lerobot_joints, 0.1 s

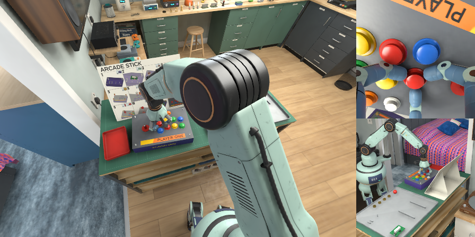R joints -41 39 89 -7 47 -52, 407 368 59, 0 0 -100, -14 99 0, 27, tips 0 -22 133, 18 10 133, -20 11 133. Torso joints 284. Base. Camera 42 219 673, 56 7 -83, 13 -99 0
{"j1.pos": -41.2, "j2.pos": 38.9, "j3.pos": 89.2, "j4.pos": -7.1, "j5.pos": 46.5, "j6.pos": -52.2, "grip.pos": 19, "thumb_x.pos": 0.0, "thumb_y.pos": -21.8, "thumb_z.pos": 132.8, "index_x.pos": 18.0, "index_y.pos": 10.3, "index_z.pos": 132.9, "middle_x.pos": -19.5, "middle_y.pos": 11.1, "middle_z.pos": 132.7, "t1.pos": 284.1, "forward.pos": 0.0, "left.pos": 0.0, "turn_left.pos": 0.0}

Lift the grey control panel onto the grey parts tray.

{"j1.pos": -41.9, "j2.pos": 39.2, "j3.pos": 88.2, "j4.pos": -9.2, "j5.pos": 48.5, "j6.pos": -50.2, "grip.pos": 9, "thumb_x.pos": 0.0, "thumb_y.pos": -3.8, "thumb_z.pos": 120.8, "index_x.pos": -5.0, "index_y.pos": -2.7, "index_z.pos": 112.9, "middle_x.pos": 4.5, "middle_y.pos": -2.9, "middle_z.pos": 113.7, "t1.pos": 284.1, "forward.pos": 0.0, "left.pos": 0.0, "turn_left.pos": 0.0}
